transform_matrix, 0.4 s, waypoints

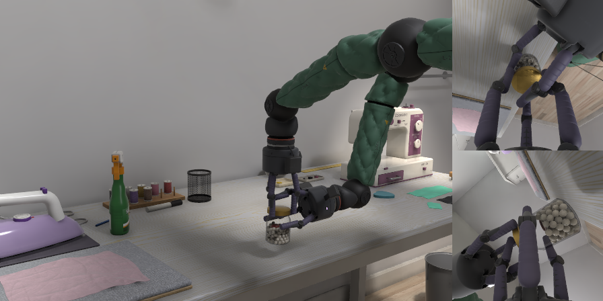R 547 -283 108, 81 58 -9, -7 -5 -100, 66. L 539 -289 120, 0 0 -100, -100 -10 0, 54. Camera 496 867 455, 14 -98 -17, -99 -15 0
right matrix: 0.587 -0.071 0.806 0.547 -0.809 -0.052 0.585 -0.283 0.000 -0.996 -0.088 0.108; gripper: 0.066
left matrix: 0.098 -0.995 0.003 0.539 -0.995 -0.098 0.002 -0.289 -0.001 -0.004 -1.000 0.120; gripper: 0.054

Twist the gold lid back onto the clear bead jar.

right matrix: 0.588 -0.071 0.806 0.548 -0.809 -0.051 0.586 -0.284 0.000 -0.996 -0.087 0.109; gripper: 0.027
left matrix: -0.787 -0.617 0.002 0.539 -0.617 0.787 0.002 -0.289 -0.003 0.000 -1.000 0.119; gripper: 0.042
